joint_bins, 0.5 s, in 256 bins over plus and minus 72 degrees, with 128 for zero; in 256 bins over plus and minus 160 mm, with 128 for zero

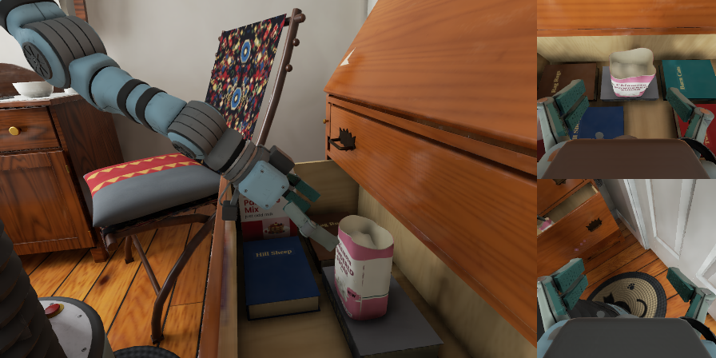R joints -23 24 89 94 -31 -61, 325 -232 211, 72 49 -50, 33 -87 -37, 120. L joints 28 17 39 -26 -33 58, 512 471 200, 53 50 -68, 69 -72 0, 118. Torso joints 178. Camera 699 125 431, -60 71 -37, 78 62 -6

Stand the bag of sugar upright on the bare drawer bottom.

128 128 128 128 128 128 255 136 126 113 118 135 136 251 128
